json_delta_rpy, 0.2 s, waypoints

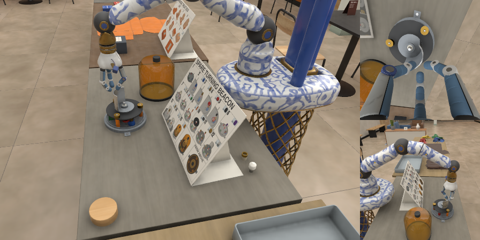R 659 -3 160, -1 0 -100, 95 -31 -1, 19, tips 0 -18 147, 15 9 147, -15 9 146. Base. Camera 633 984 722, -20 -77 -60, -97 22 4

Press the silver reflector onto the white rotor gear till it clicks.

{"arm": {"position": {"x": -6.3, "y": 3.4, "z": 7.8}, "rotation": {"roll": -3.7, "pitch": -5.2, "yaw": 9.7}, "thumb": {"thumb_x": 0.0, "thumb_y": 0.2, "thumb_z": 0.0}, "index": {"index_x": 0.0, "index_y": 0.0, "index_z": 0.1}, "middle": {"middle_x": -0.3, "middle_y": 0.2, "middle_z": 0.0}}, "base": {"forward": 0.0, "left": 0.1, "turn_left": 0.0}}
